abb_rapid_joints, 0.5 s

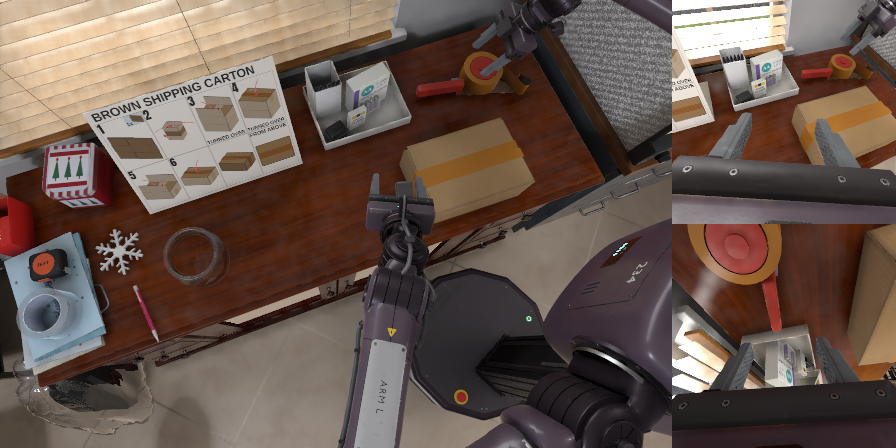R joints 56 63 -55 75 -69 8 41, 578 -362 175, 30 41 -86, -82 58 -1, 70. L joints 112 70 -122 134 -22 -10 -85, 478 81 314, 53 -63 -56, -76 -65 0, 70. Torso joints 763. Base. Camera 352 371 1065, 19 -19 -96, -70 -71 0
T_ROB_R: MoveAbsJ [55.8,63.1,-54.6,74.8,-69.2,7.5,40.6], vmax, fine, tool0;
T_ROB_R: g_MoveTo 69.8;
T_ROB_L: MoveAbsJ [112.2,70.5,-121.5,133.6,-21.7,-10.4,-85.3], vmax, fine, tool0;
T_ROB_L: g_MoveTo 70.0;
Set_torso [763.2];
Set_base [0.0,0.0,0.0];

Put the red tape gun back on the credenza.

T_ROB_R: MoveAbsJ [57.3,63.4,-56.8,75.0,-68.5,8.4,41.1], vmax, fine, tool0;
T_ROB_L: MoveAbsJ [112.2,70.8,-121.6,133.6,-21.7,-10.3,-85.5], vmax, fine, tool0;
Set_base [0.1,0.0,0.0];
